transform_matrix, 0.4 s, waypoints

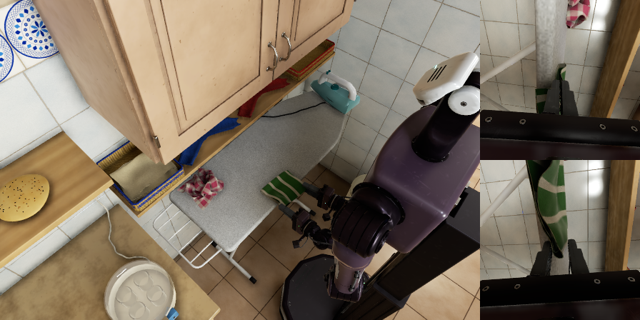R 359 -106 895, 99 9 -10, 10 0 99, 24. L 373 39 896, 99 -5 -10, 10 -1 99, 2. Base. Camera 51 623 2140, 40 -42 -81, -74 -67 -2
right matrix: -0.095 0.104 0.990 0.359 0.995 0.004 0.095 -0.106 0.006 0.995 -0.104 0.895; gripper: 0.024
left matrix: 0.051 0.103 0.993 0.373 0.999 -0.010 -0.050 0.039 0.005 0.995 -0.104 0.896; gripper: 0.002
base: 0.000 0.000 0.000

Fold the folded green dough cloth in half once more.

right matrix: -0.080 0.109 0.991 0.358 0.997 0.006 0.080 -0.105 0.003 0.994 -0.109 0.886; gripper: 0.000
left matrix: 0.061 0.101 0.993 0.373 0.998 -0.013 -0.060 0.040 0.007 0.995 -0.102 0.902; gripper: 0.020
